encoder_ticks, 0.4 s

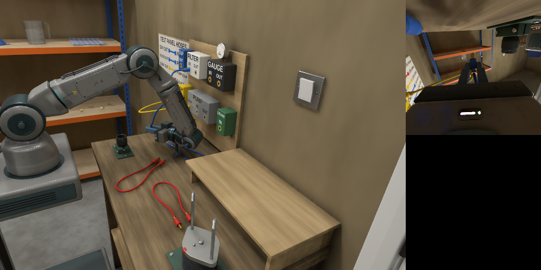R joints 3 62 -4 92 60 101 20, 493 145 89, -46 89 -9, -89 -46 -1, 15. Torso joints 516. Camera 127 -888 582, 47 77 -43, 86 -51 5
2082,2758,2008,3099,2728,3194,2271,15,516

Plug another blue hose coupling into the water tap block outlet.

2106,2575,1956,3217,2665,3098,2146,0,516
